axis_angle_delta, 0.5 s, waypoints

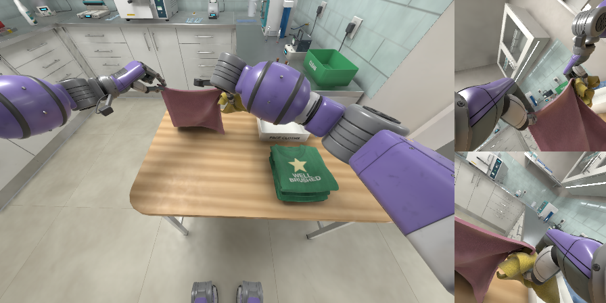R 663 -25 990, 27 -6 -96, 94 -22 28, 4, tips 17 33 123, 16 60 124, 7 45 62, -10 43 56. L 666 225 1040, 52 -54 -66, -45 47 -76, 0, tips 16 -38 123, 17 -53 124, 7 -45 63, -10 -43 56. Base. Head 0 52. Camera 161 0 1310, 62 0 -78, 0 -100 0

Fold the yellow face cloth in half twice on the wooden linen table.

right position: -3.6 0.1 -1.6; rotation: 0.01 0.20 -0.98 1.9; gripper: 0.0; thumb: -0.1 0.9 -0.3; index: 0.1 -0.8 -0.3; middle: 0.0 0.0 0.1; ring: 0.0 0.0 0.0
left position: -3.7 -0.1 -2.1; rotation: 0.39 0.31 -0.87 1.4; thumb: 0.0 -1.0 -0.4; index: 0.2 0.8 -0.3; middle: 0.0 0.0 0.1; ring: 0.0 0.0 0.0
base: 0.0 0.0 0.0
